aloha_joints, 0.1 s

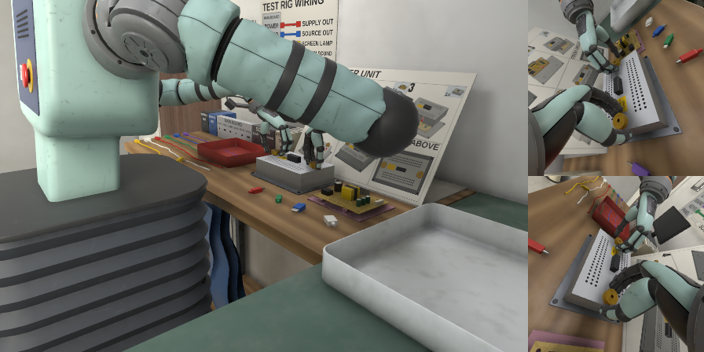R joints 55 45 -51 101 92 -70 7, 478 -74 881, -1 -2 -100, 35 94 -2, 30, tips 13 18 104, 20 60 105, 5 61 105. L joints 49 42 -44 104 86 -77 13, 477 78 880, 0 2 -100, -42 91 2, 31, tips 13 -18 104, 20 -61 105, 5 -61 105. Torso joints 254. Base. Camera -141 -713 1144, 56 76 -32, 80 -60 -1
[0.858, 0.733, -0.775, 1.809, 1.508, -1.342, 0.230, 0.38, 0.013, -0.018, 0.104, 0.020, -0.061, 0.105, 0.005, -0.061, 0.105, 0.954, 0.787, -0.895, 1.769, 1.605, -1.230, 0.114, 0.38, 0.013, 0.018, 0.104, 0.020, 0.060, 0.105, 0.005, 0.061, 0.105, 0.254, 0.000, 0.000, 0.000]

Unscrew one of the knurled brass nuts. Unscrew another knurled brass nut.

[0.947, 0.684, -0.779, 1.581, 1.938, -1.492, -0.371, 0.39, 0.013, -0.017, 0.104, 0.020, -0.061, 0.105, 0.005, -0.061, 0.105, 0.904, 0.774, -0.900, 1.935, 1.197, -1.345, 0.866, 0.38, 0.013, 0.017, 0.105, 0.020, 0.060, 0.105, 0.005, 0.061, 0.106, 0.254, 0.000, 0.000, 0.000]
